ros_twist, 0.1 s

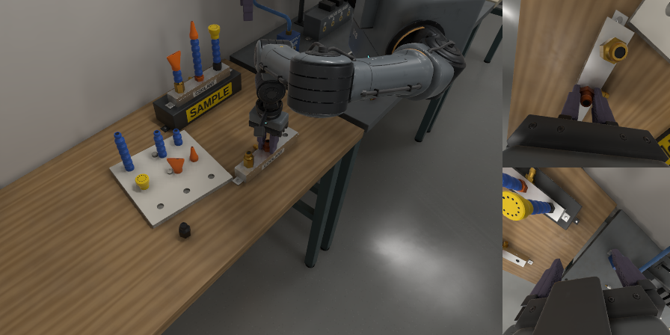R 381 -270 257, 0 0 -100, 0 -100 0, 94. L 366 136 49, 0 -1 -100, 82 -57 1, 25. Base. Camera 489 891 804, -7 -67 -74, -99 11 -1

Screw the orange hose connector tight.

right_twist: {linear: {x: 0.000, y: 0.000, z: 0.000}, angular: {x: 0.00, y: 0.00, z: 0.00}}
right_gripper: {position: 0.094}
left_twist: {linear: {x: 0.000, y: 0.000, z: 0.000}, angular: {x: 0.00, y: 0.00, z: -2.08}}
left_gripper: {position: 0.014}
cmd_vel: {linear: {x: 0.000, y: 0.000}, angular: {z: 0.00}}
